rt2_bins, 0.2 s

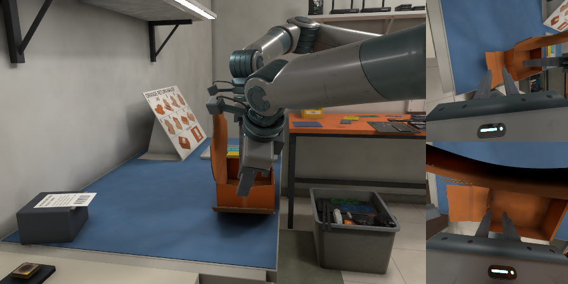R 640 101 110, 1 9 -100, 2 -100 -9, 29. L 625 275 127, 23 -56 -80, 3 -82 58, 30. Base. Camera 562 947 374, 18 -96 -23, -98 -18 -2

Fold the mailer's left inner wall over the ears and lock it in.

0 127 148 111 130 131 128 196 128 128 128 128 128 128 195 128 128 128
